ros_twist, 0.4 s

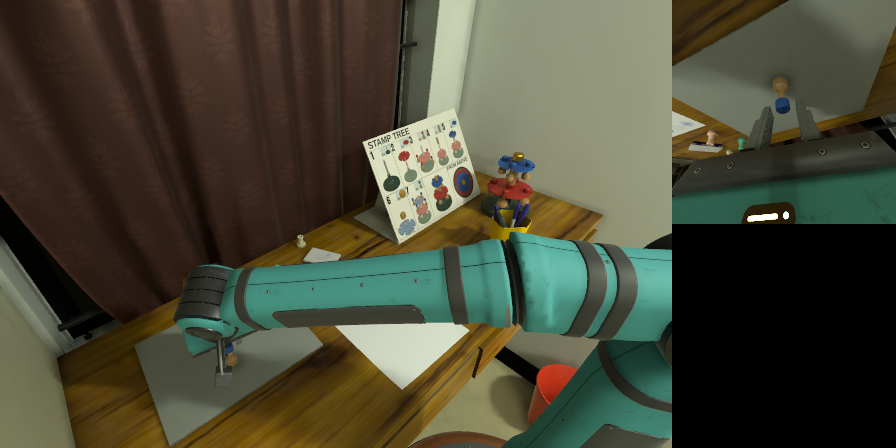R 562 160 64, 40 -18 -90, 41 91 0, 32. Camera 119 359 617, 52 -64 -56, -79 -61 -4

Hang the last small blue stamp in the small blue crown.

twist: {linear: {x: 0.000, y: 0.000, z: -0.001}, angular: {x: 0.00, y: 0.00, z: 0.00}}
gripper: {position: 0.000}
